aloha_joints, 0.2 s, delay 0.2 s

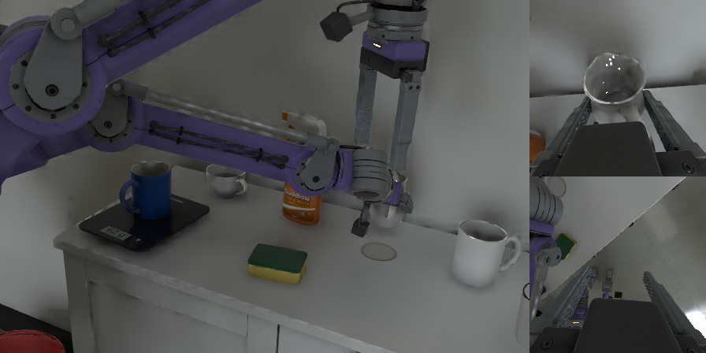R joints -3 35 55 0 81 3, 559 -151 318, 0 0 -100, 0 -100 0, 80. L joints -12 62 97 -55 58 78, 792 163 58, 58 57 -58, 71 -71 1, 75. Torso joints 269. Camera 185 -756 577, 32 86 -40, 94 -33 5
[-0.211, 1.078, 1.694, -0.965, 1.014, 1.360, 0.93, -0.046, 0.605, 0.956, -0.007, 1.418, 0.046, 1.00, 0.269]

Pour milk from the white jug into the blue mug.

[-0.198, 1.142, 1.681, -0.959, 0.977, 1.330, 0.81, -0.046, 0.602, 0.958, -0.007, 1.419, 0.046, 1.00, 0.269]
